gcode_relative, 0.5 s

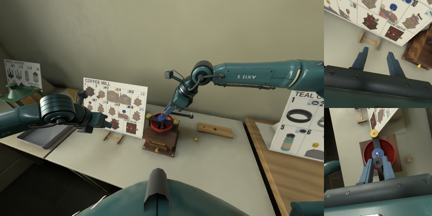R 461 -39 239, 15 47 -87, 95 -30 0, 22. L 427 246 190, 47 -5 -88, -10 -100 1, 46. Base. Head -2 41. Camera 114 -3 559, 75 -2 -66, -3 -100 0

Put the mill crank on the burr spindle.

T1 G91 G1 X6.4 Y21.3 Z-2.7 A0.0 B0.0 C0.0 S0.0
